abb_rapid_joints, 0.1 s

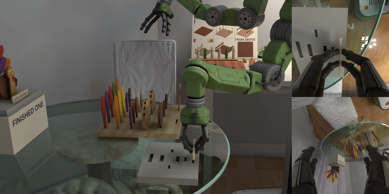R joints 44 15 63 45 104 -154 -93, 540 -439 331, 40 39 -83, -69 72 0, 126, tips 18 -74 147, 18 74 147, -18 74 147, -18 -74 147. L joints 26 11 14 83 52 -136 13, 480 385 72, 2 -1 -100, -98 21 -2, 0, tips 18 8 146, 18 -8 147, -18 -8 146, -18 9 146. Torso joints 731. Base. Camera 687 1546 651, -4 -95 -32, -100 6 -3
T_ROB_R: MoveAbsJ [43.6,14.8,62.7,45.1,103.9,-154.2,-92.9], vmax, fine, tool0;
T_ROB_R: g_MoveTo 126.1;
T_ROB_R: Set_thumb [18.4,-73.9,146.7];
T_ROB_R: Set_index [18.4,73.7,146.7];
T_ROB_R: Set_middle [-18.4,73.7,146.7];
T_ROB_R: Set_ring [-18.4,-73.7,146.7];
T_ROB_L: MoveAbsJ [25.8,10.9,13.8,82.8,51.8,-135.6,13.1], vmax, fine, tool0;
T_ROB_L: g_MoveTo 0.3;
T_ROB_L: Set_thumb [18.4,8.1,146.4];
T_ROB_L: Set_index [18.4,-8.2,146.5];
T_ROB_L: Set_middle [-18.4,-7.6,146.1];
T_ROB_L: Set_ring [-18.4,8.9,146.0];
Set_torso [731.1];
Set_base [0.0,0.0,0.0];

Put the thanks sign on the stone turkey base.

T_ROB_R: Set_index [18.4,73.6,146.7];
T_ROB_R: Set_middle [-18.4,73.6,146.7];
T_ROB_R: Set_ring [-18.4,-73.6,146.7];
T_ROB_L: MoveAbsJ [25.7,10.9,13.9,82.8,51.9,-135.7,13.3], vmax, fine, tool0;
T_ROB_L: g_MoveTo 0.0;
T_ROB_L: Set_thumb [18.4,-5.9,139.6];
T_ROB_L: Set_index [18.4,11.1,135.9];
T_ROB_L: Set_middle [-18.4,10.4,137.1];
T_ROB_L: Set_ring [-18.4,-9.4,136.6];
